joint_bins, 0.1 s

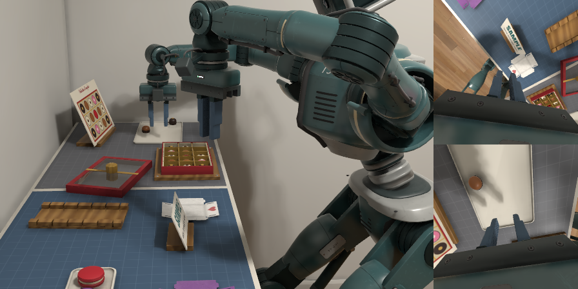R joints 104 77 -104 92 -87 90 -67, 433 -468 59, -1 -1 -100, -99 14 1, 32. L joints 125 41 -103 105 -63 93 -85, 410 163 205, -1 1 -100, 54 -84 -1, 16. Torso joints 257. Base. Camera 612 1070 467, -22 -93 -30, -97 23 2

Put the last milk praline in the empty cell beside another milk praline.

133 123 119 109 132 125 113 74 128 128 128 128 128 128 128 37 128 128 128 128
